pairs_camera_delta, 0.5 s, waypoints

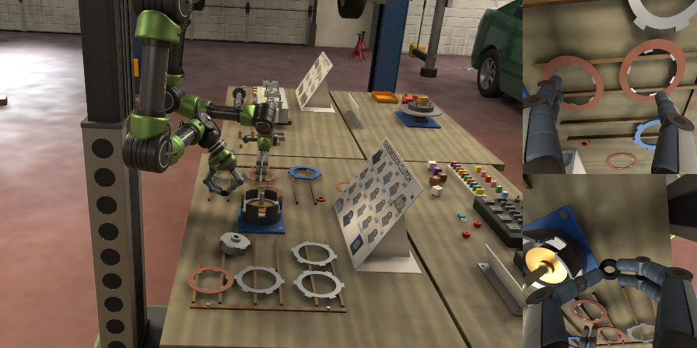R -120 62 1718, 3 92 38, -97 -7 23, 17, tips 0 -17 129, 12 16 130, -12 17 130. L 9 -17 1957, -5 92 39, 14 -38 91, 126, tips 0 76 145, 12 -74 147, -12 -74 146. Base. Camera 1650, 5 -92 -40

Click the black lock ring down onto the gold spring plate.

R: position x=+113 y=-15 z=-27 rotation rx=-0.3 ry=+0.3 rz=-0.5 grip=-15 thumb thumb_x=+0 thumb_y=+15 thumb_z=-10 index index_x=+0 index_y=-12 index_z=-6 middle middle_x=+0 middle_y=-13 middle_z=-7 | L: position x=+0 y=+0 z=+0 thumb thumb_x=+0 thumb_y=+0 thumb_z=+0 index index_x=+0 index_y=+0 index_z=+0 middle middle_x=+0 middle_y=+0 middle_z=+0 | base forward=+0 left=+0 turn_left=+0.0
